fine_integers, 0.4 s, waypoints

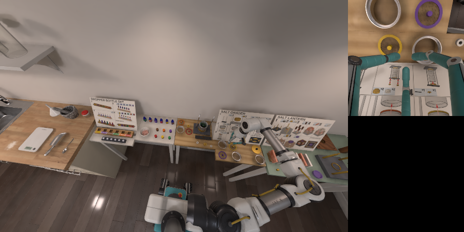R 519 -409 952, 0 0 -100, 44 90 0, 25, tips 0 -20 199, 16 10 199, -16 9 199. Base. Camera 75 1 1876, 56 10 -82, 16 -99 -1
51879,-40929,95160,7145,30550,65,2544,0,-1961,19904,1627,975,19881,-1630,936,19906,0,0,0

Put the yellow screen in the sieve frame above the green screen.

51554,-45507,91572,7986,30326,-45,2703,0,-2006,19912,1696,1032,19897,-1719,981,19923,2,9,1
